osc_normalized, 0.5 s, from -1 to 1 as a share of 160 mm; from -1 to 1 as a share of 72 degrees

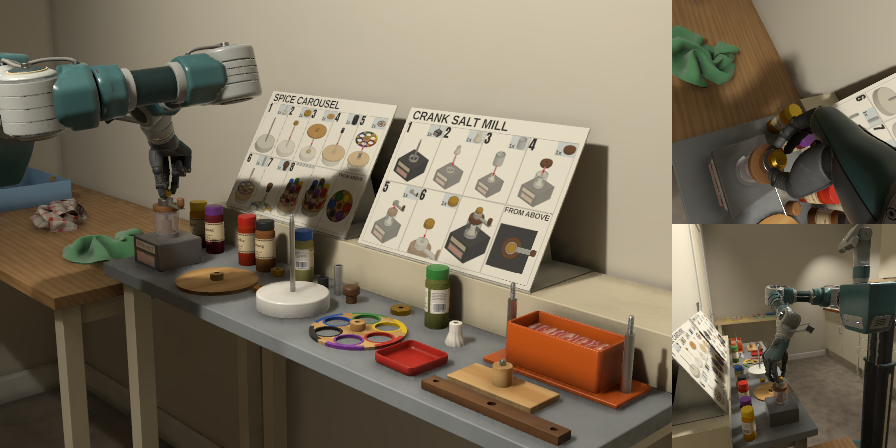R 514 117 168, -2 -1 -100, 84 54 -2, 27, tips 15 26 124, 24 67 125, 6 68 126, -10 40 65, -21 39 58. Camera -644 -1472 569, 71 66 -24, 68 -73 0

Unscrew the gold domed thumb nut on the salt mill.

[0.002, 0.002, 0.007, -0.001, -0.015, -0.716, 0.46, 0.003, -0.019, 0.007, 0.000, -0.020, 0.000, 0.000, -0.032, 0.000, 0.000, 0.000, 0.006, -0.002, -0.001, 0.006]
